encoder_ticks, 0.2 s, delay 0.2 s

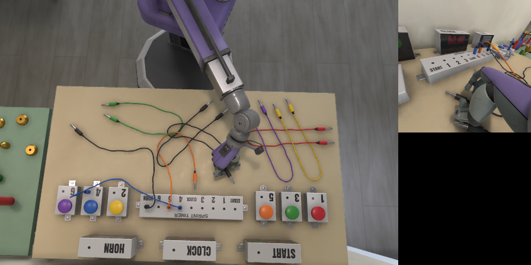R joints -49 85 93 -40 -63 105, 575 444 25, 25 34 -91, 80 -59 0, 8, tips 18 29 104, 18 67 105, 6 36 86, -9 31 78, -18 32 70. Torso joints 528. Base. Camera 718 388 1120, -21 -9 -97, -38 92 0
1493,3019,93,1598,1326,3243,8,18,29,104,18,67,105,6,36,86,-9,31,78,-18,32,70,528,0,0,2048

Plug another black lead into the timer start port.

1495,3011,95,1597,1331,3248,7,18,28,104,18,67,105,6,36,86,-9,31,78,-18,33,71,528,0,0,2048
